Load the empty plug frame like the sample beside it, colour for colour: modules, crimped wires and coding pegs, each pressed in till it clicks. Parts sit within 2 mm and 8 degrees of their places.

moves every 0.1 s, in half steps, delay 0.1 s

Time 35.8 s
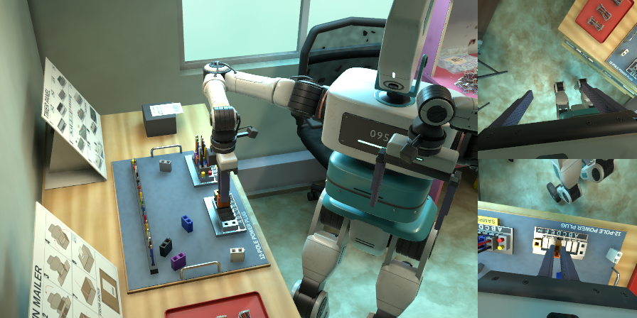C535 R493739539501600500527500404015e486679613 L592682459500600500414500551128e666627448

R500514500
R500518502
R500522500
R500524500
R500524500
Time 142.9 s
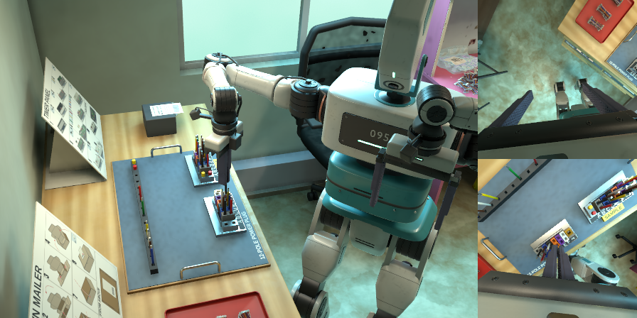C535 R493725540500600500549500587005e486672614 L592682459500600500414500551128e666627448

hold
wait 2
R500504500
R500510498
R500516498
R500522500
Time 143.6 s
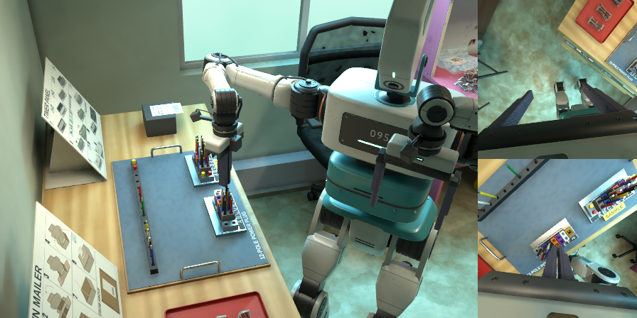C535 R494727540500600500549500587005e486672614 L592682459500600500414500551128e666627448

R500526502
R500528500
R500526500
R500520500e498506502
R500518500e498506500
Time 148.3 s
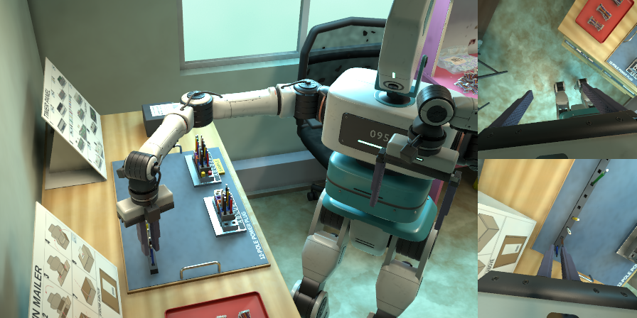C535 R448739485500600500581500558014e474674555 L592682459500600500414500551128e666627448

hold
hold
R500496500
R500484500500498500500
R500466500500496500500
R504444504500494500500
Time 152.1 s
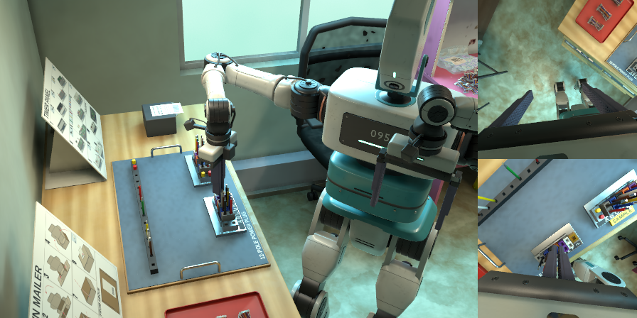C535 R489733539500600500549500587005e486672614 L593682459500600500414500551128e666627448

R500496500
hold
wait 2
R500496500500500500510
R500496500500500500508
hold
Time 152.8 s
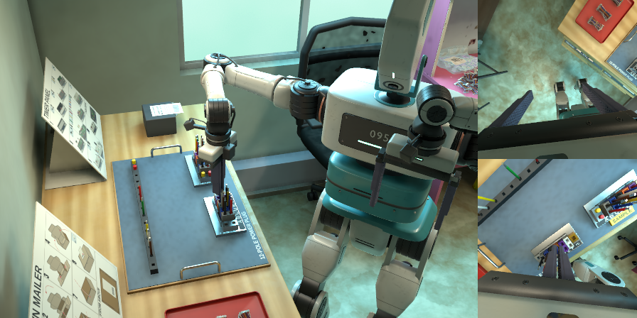C535 R489733539500600500549500587005e486672614 L592681459500600500414500551128e666627448

hold
R500496500
R500480500
R500460498
R496438496
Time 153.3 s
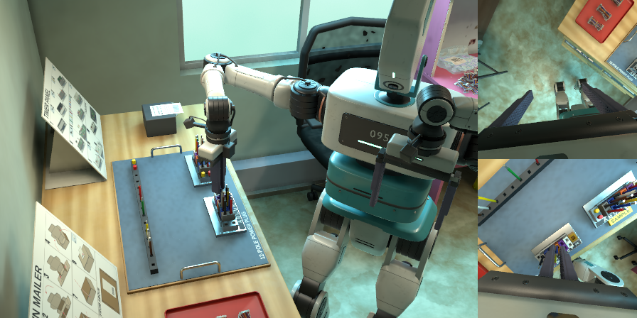C535 R489730539500600500549500587013e486672614 L592682459500600500414500551128e666627448

R487428488
R466452464500504500500
R443486439500508500508
R425508419500512500500e465492423 Le500498500
R414516409500516500500
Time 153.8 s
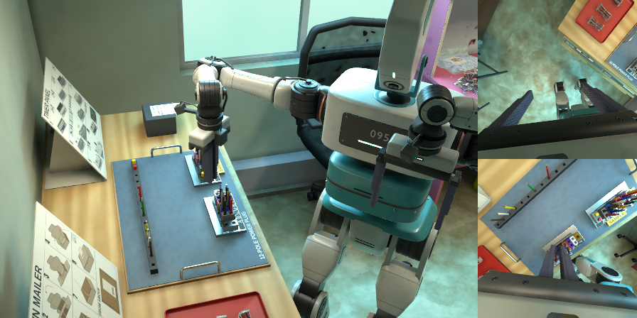C535 R482718531500600500552500586013e480672603 L592682459500600500414500551128e666627448

R410518405500518502500
R410522405500518502500
R409522403500518502500
R410522405498518502500
R423522419498512504500e498496411
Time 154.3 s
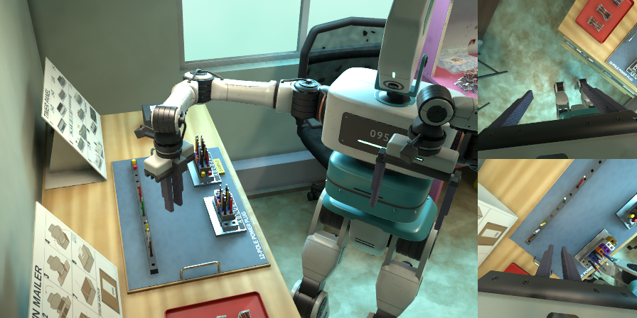C535 R459722506502600501565498576021e473671577 L592682459500600500414500551128e666627448

R439524437500508504500e504494428
R464528464
R485532488
R494522499
hold
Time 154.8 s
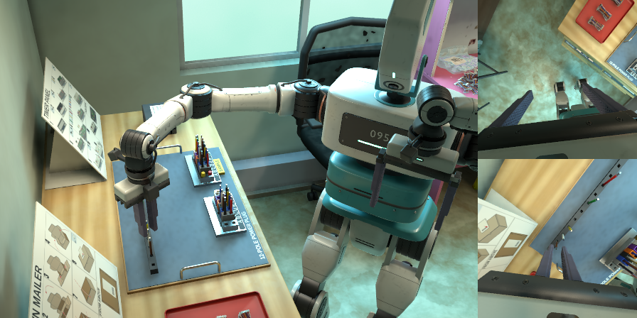C535 R446729492501600501570499572021e473671561 L592682459500600500414500551128e666627448

hold
hold
hold
R500526500
R500548500498500502500
R498544502
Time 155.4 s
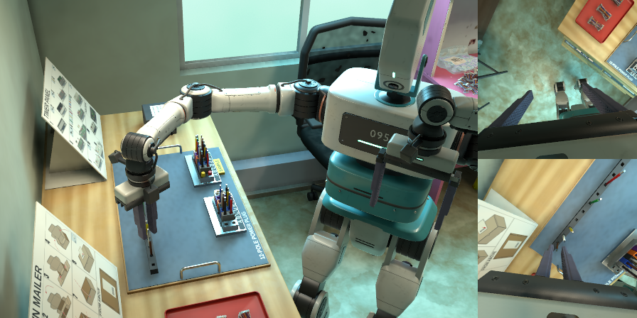C535 R446732492500600500570500572021e473672561 L592682459500600500414500551128e666627448

R498526502500500500479
R500512500
hold
hold
hold
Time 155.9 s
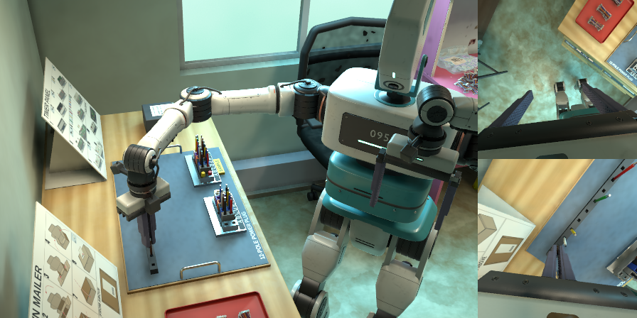C535 R446739492500600500570500572005e473674562 L592682459500600500414500551128e666627448

hold
R500498498
R500484498
R502466500
R507450509
R516444522
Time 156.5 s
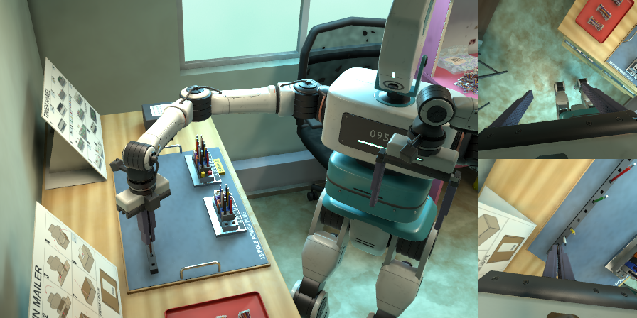C535 R446735492500600500570500572004e473673562 L592682459500600500414500551128e666627448

R538458551500494498500
R559478577498490498500
R570490593498486496500
R575492597501484494500
R577492598501482494500
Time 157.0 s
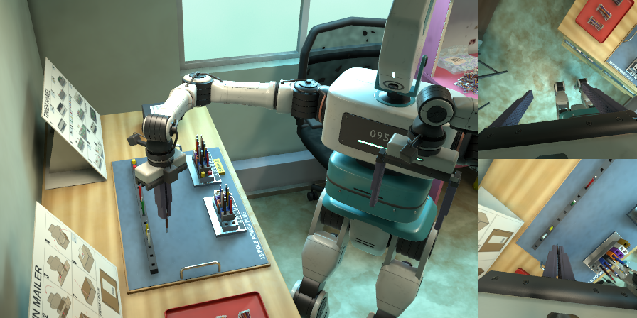C535 R457726507500600498565502576004e473672581 L592682459500600500414500551128e666627448

R579490598498482496500
R579490600498482496500
R577492598501484494500
R581500586501488494500
R580508570500494496500e546506570
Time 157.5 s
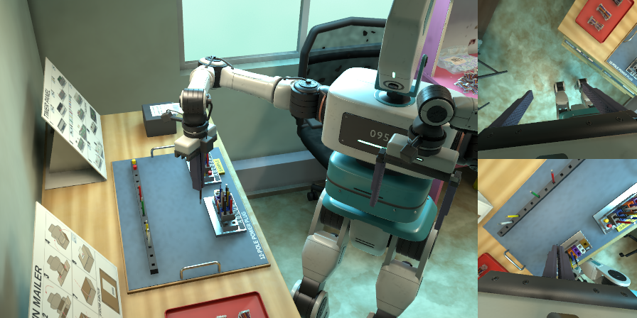C535 R480723536503600497551501586004e486672614 L592682459500600500414500551128e666627448

R561512543e529508542
R540510519
R522508505
R512506501
hold
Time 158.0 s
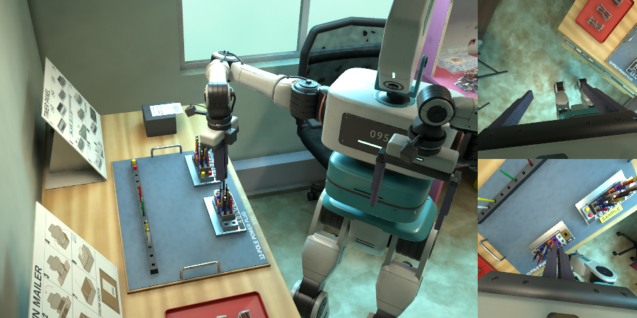C535 R492725545504600497550501587004e491673620 L592682459500600500414500551128e666627448

R500500502500498500500
hold
R500500500
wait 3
R500502498
R500508498
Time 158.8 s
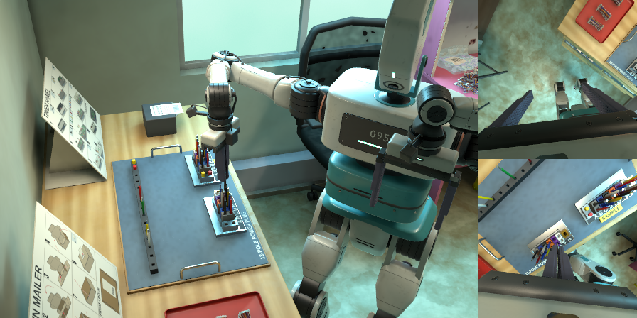C535 R493726545504600497549501587004e491673620 L592682459500600500414500551128e666627448

R500516500
R500522500
R500526500500502500500
R500528500
R500526500
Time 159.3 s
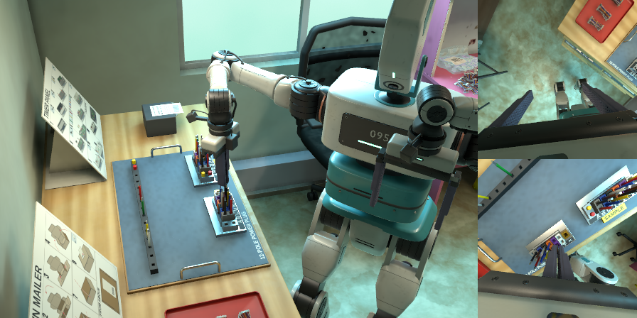C535 R493730545504600497549500587004e491673621 L592682459500600500414500551128e666627448

R502520500
R502516498
hold
R500506500
R500498500
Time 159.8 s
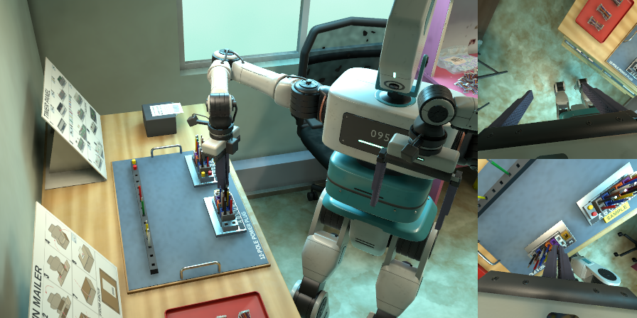C535 R493733545504600497550501587004e492673621 L593682459500600500414500551128e666627448

R500496500
hold
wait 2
R502496500500500500510
R502496500500500500508
hold
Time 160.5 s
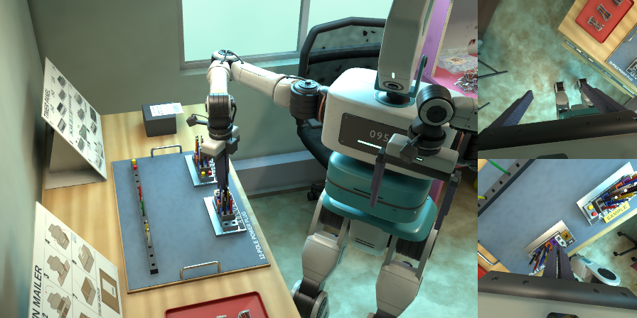C535 R493733545504600497550500587004e492673621 L592682459500600500414500551128e666627448

hold
R500494500
R498482500
R498464500
R496440500
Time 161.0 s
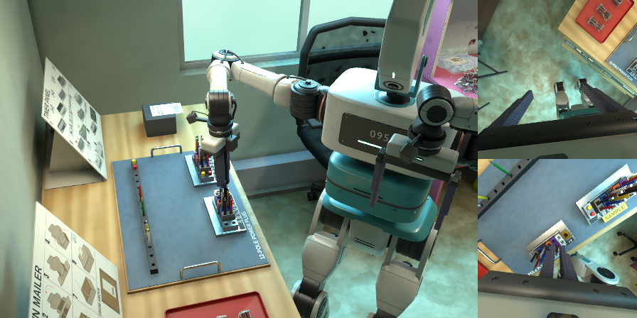C535 R493729545504600497550500587012e491673621 L592682459500600500414500551128e666627448

R488426501
R460450501
R427482504502500500505
R399504506
R382514506502500502500
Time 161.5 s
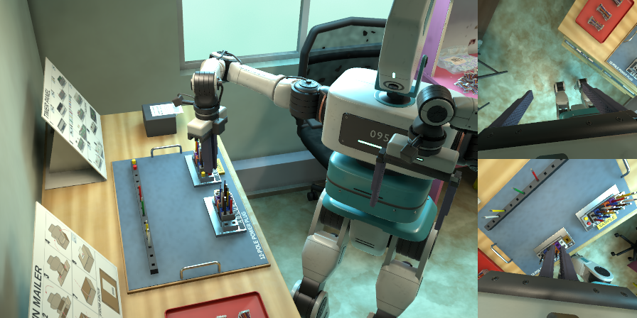C535 R478718545505600498550500587014e488672617 L592682459500600500414500551128e666627448

R374520508502500504500
R372520509503500506500
R372520509503500506500
R374520508501500506500
R384522507501500506500
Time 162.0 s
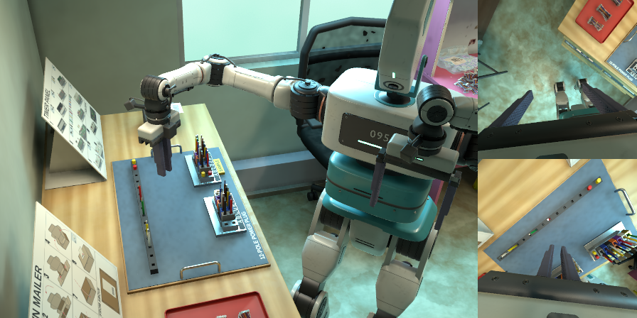C535 R447722547503600499550499587017e484672611 L592682459500600500414500551128e666627448

R401526507
R437530503
R472530501
R492520501
hold
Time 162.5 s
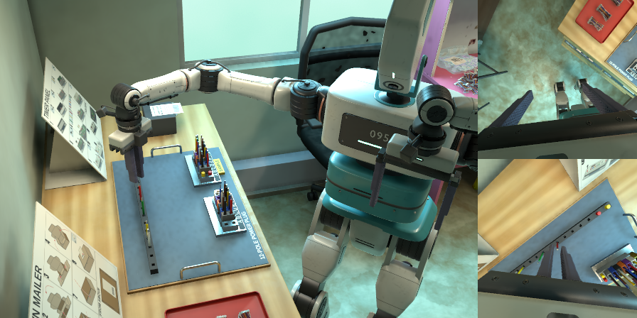C535 R430730548501600500550500587017e479673602 L592682459500600500414500551128e666627448

hold
hold
hold
R500524500500498502500
R500546502
R500544502
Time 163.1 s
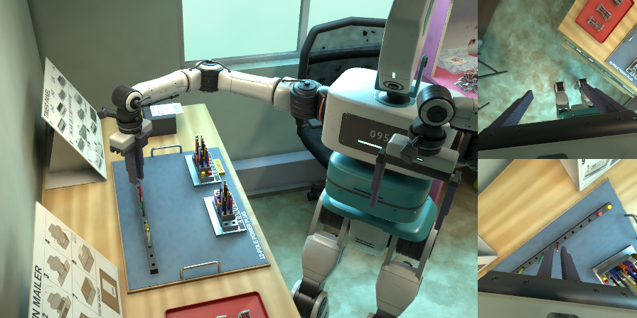C535 R430732548500600500549500587017e480673603 L592682459500600500414500551128e666627448

R500528502500500500483
R500512500
hold
R500500500
hold
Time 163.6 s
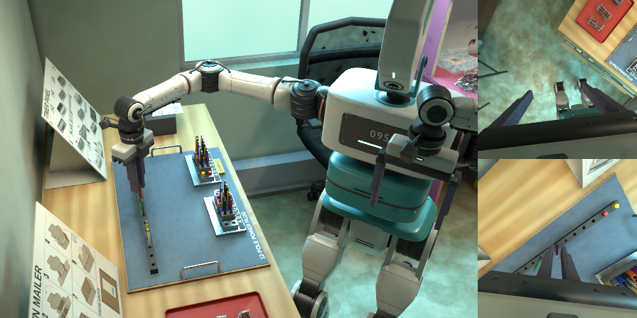C535 R429739548500600500549500587016e480674604 L592682459500600500414500551128e666627448

hold
R500498500
R500482500
R502464500
R512450499
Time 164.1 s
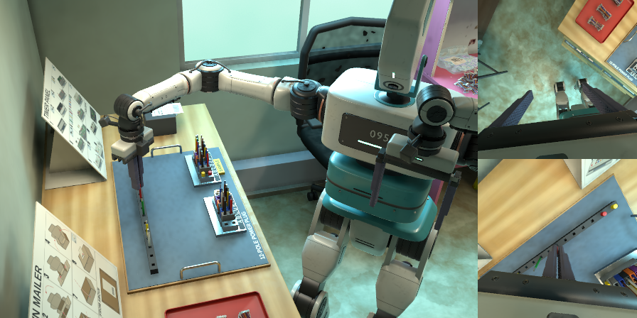C535 R430735548500600500549500587005e480673604 L592682459500600500414500551128e666627448

R529446497
R563458495
R597476495
R617486496
R623488494
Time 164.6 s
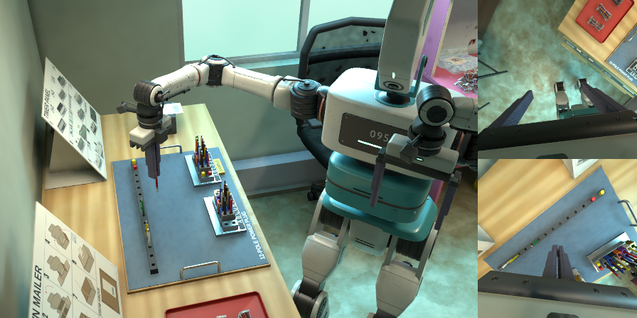C535 R446726547498600500549501587005e483672610 L592682459500600500414500551128e666627448

R626488492
R626490492e516502522
R620498488
R609506484
R578510487
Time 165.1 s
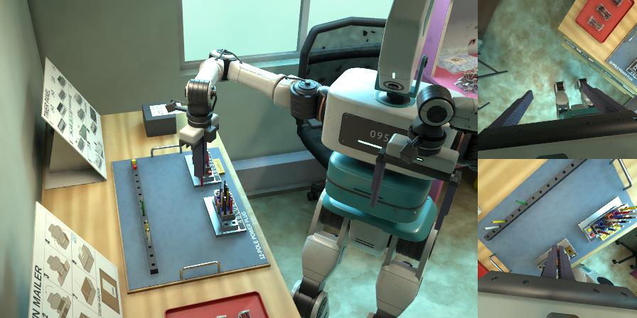C535 R479723545498600500549501587005e489671618 L592682459500600500414500551128e666627448

R546512489
R523510493
R513506495
hold
hold
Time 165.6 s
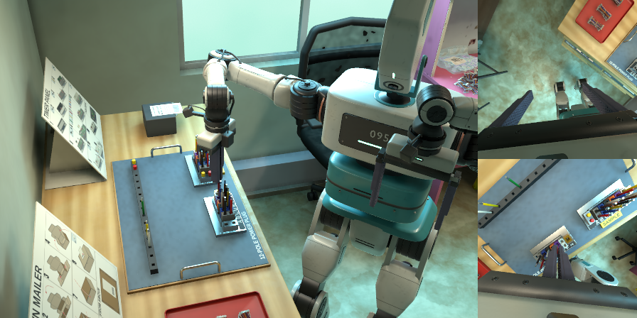C535 R488726543500600500549500587005e489671617 L592682459500600500414500551128e666627448

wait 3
R500504500
R500508500
R500516500
R500522500
R500526500
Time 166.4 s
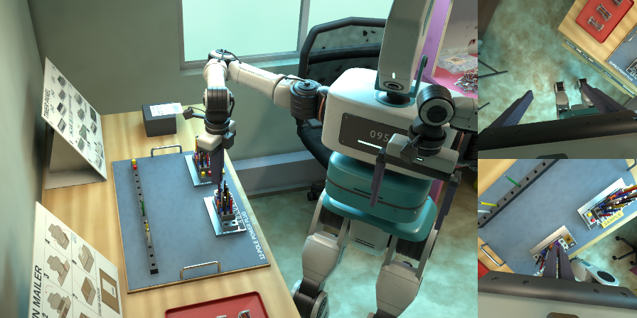C535 R488727543500600500549500587005e489671618 L592682459500600500414500551128e666627448

R500528500
R500526500
R500520500
R502518500
hold
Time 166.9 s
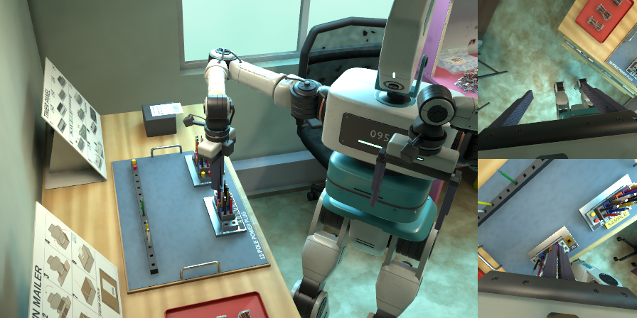C535 R488733543499600500549500587005e489670618 L593681459500600500414500551128e666627448

R502508500
R502498500
R502496500
hold
hold
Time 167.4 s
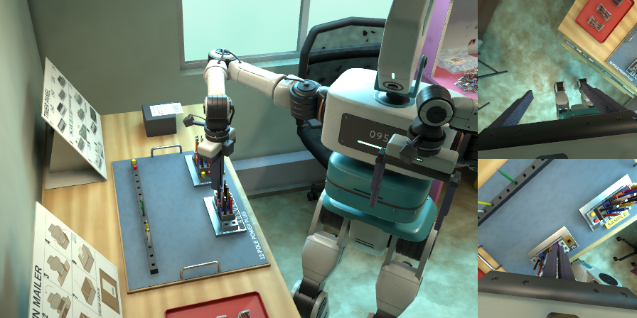C535 R488733543499600500549500587005e489670618 L592682459500600500414500551128e666627448

R502496500500500498500
R502496500500500498510
R502496500500500498508
hold
hold
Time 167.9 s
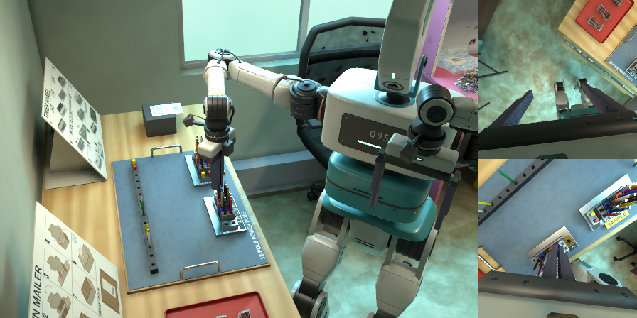C535 R488733544500600500549500587013e489670618 L592681459500600500414500551128e666627448

hold
hold
R498498500
R500484498
R500464498
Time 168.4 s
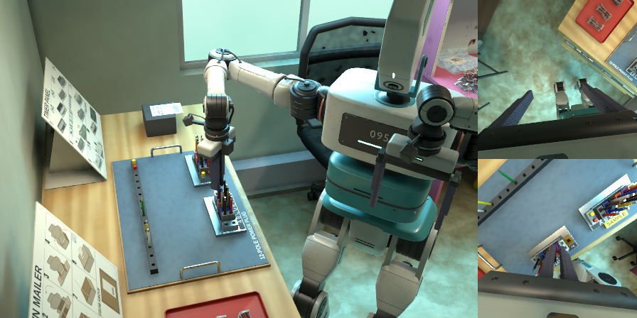C535 R488731543500600500549500587013e489670618 L592682459500600500414500551128e666627448

R496440498
R491426493
R471448472500502500500
R449482450500506500508
R427506431502512500500
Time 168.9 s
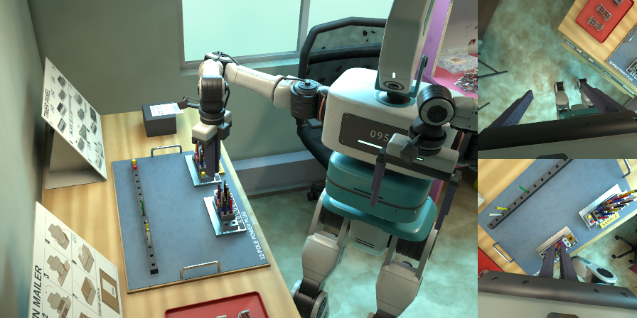C535 R484717539500600500550500587013e485671613 L592682459500600500414500551128e666627448

R415514420502516500500
R411518415500518502500e464508413
R409520413500520502500e470504412 Le500494500
R407520413500518502500
R409520415498516504500
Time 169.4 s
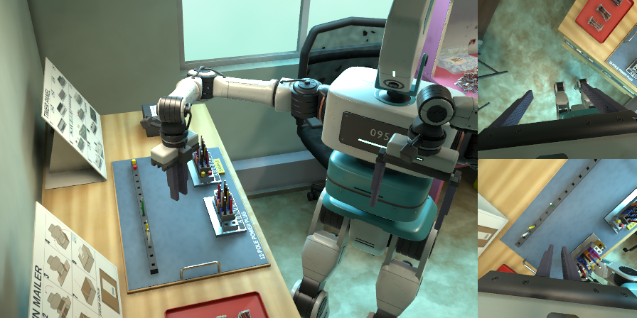C535 R459722514502600501564498577021e474674584 L592682459500600500414500551128e666627448

R416524422498514504500
R429526433500510504500
R454530458
R480530482
R492520497
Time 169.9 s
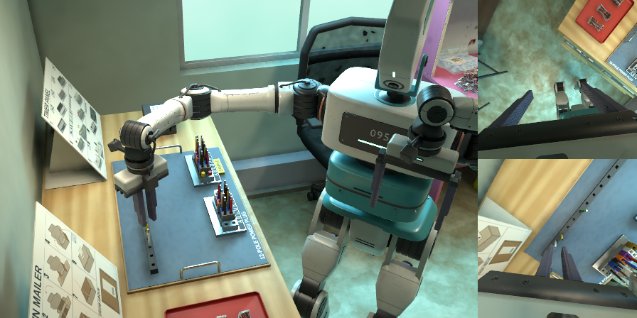C535 R444728500501600501570498572021e473676567 L592682459500600500414500551128e666626448

hold
hold
hold
hold
R498526500
R498548500498502500500
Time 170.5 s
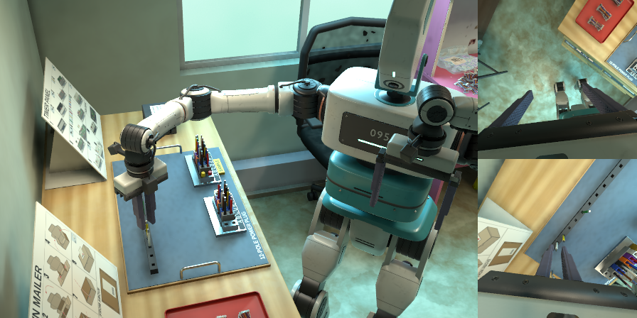C535 R444730500500600501570500572021e473676567 L592682459500600500414500551128e666627448

R498544500
R500526500498500500479
R500512500
hold
hold
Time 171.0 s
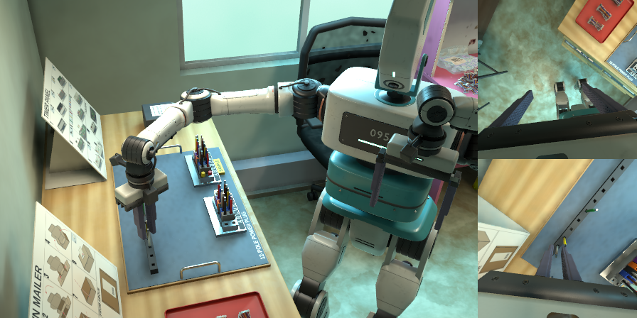C535 R443739500500600500570500571006e473679569 L592682459500600500414500551128e666627448

hold
hold
R500498500
R500484500
R502466500
R507450507
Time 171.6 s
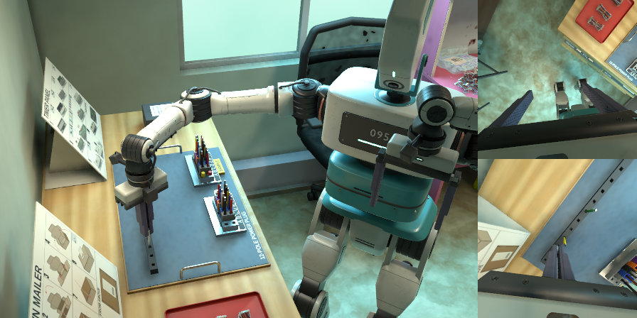C535 R443735500500600499570501571004e473678569 L592682459500600500414500551128e666627448

R516446518502498500500
R537460545500494498500
R560478569498490498500
R572488587498486496500
R578490592501484494500
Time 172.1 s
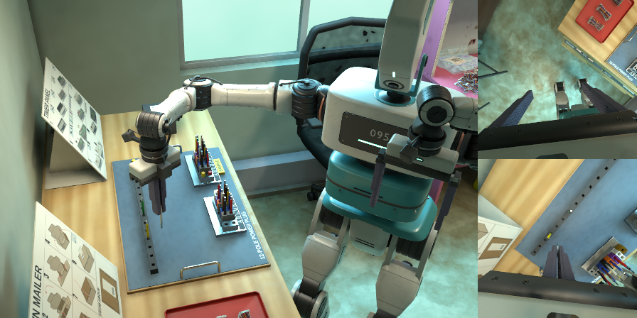C535 R455726514500600498565501576004e474675586 L592682459500600500414500551128e666627448

R580490592501482494500
R582492592499482494500
R582490592499482494500e547484600
R582492590499484494500e554488593
R584500578500488496500e557492583
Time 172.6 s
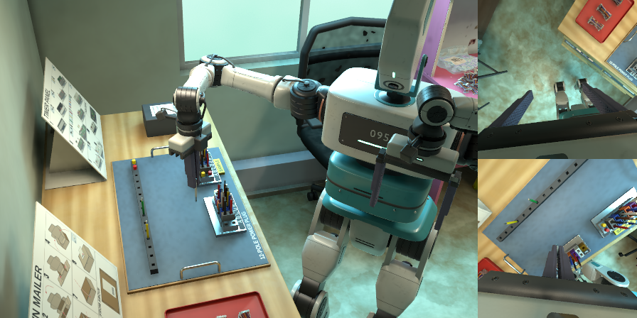C535 R474723537503600497553501585004e483671609 L592682459500600500414500551128e666627448

R581508564500494496500e554494569
R562512539
R538510519
R519508506
R510506501
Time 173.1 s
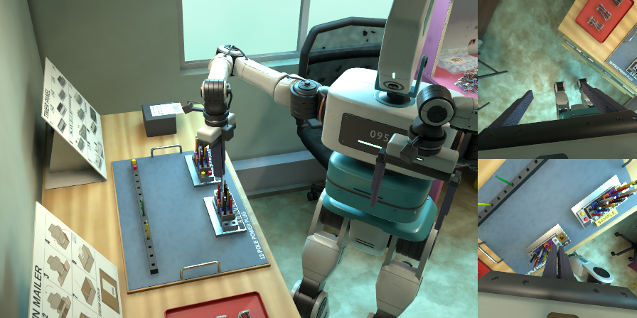C535 R490725549505600497549500587004e494670624 L592682459500600500414500551128e666627448

R504502500
hold
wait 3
R502504500
R502510502498498500500
R500516502
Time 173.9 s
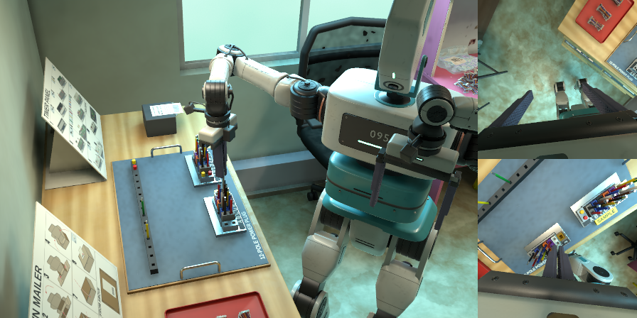C535 R491726549505600497549500587004e495670625 L592682459500600500414500551128e666627448

R500522500
R500526500
R500528500
R500524500
R502520500
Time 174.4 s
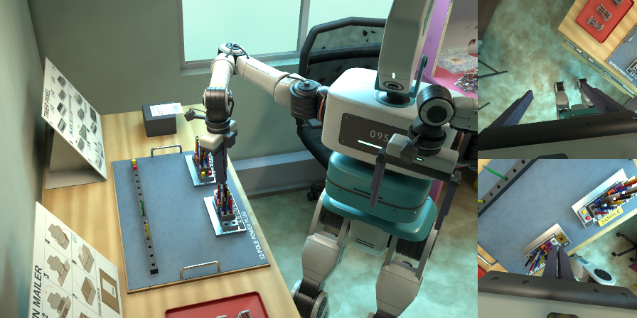C535 R491732549505600497549501587004e496669626 L592682459500600500414500551128e666627448

R502516500
R502516500500500500500
R500508500
R500498500
R502496500
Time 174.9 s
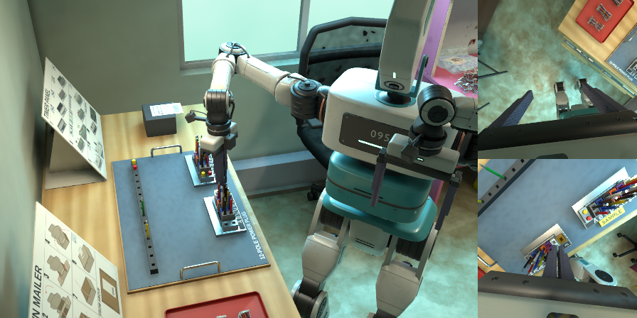C535 R491733549505600496549501587004e497669626 L592682459500600500414500551128e666627448

R502496500
hold
hold
R502496500500500500510
R502496500500500500508
hold
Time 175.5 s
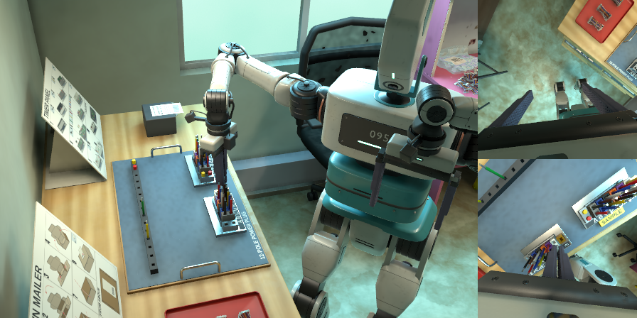C535 R491733549504600496549501587004e497669626 L592682459500600500414500551128e666627448

hold
R500496500
hold
R500498500
R500482500
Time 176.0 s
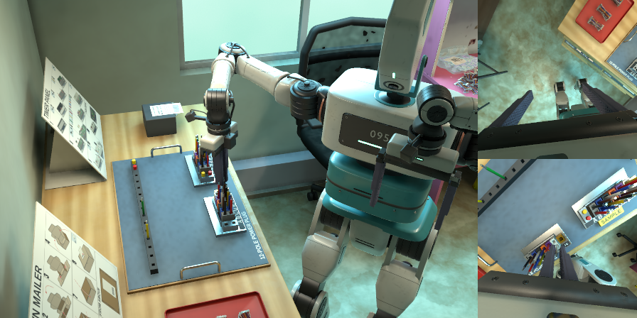C535 R491732549504600496549501587012e497669626 L592682459500600500414500551128e666627448

R498460500
R495436495
R487426488
R461452469502500500500
R434486446502500500510
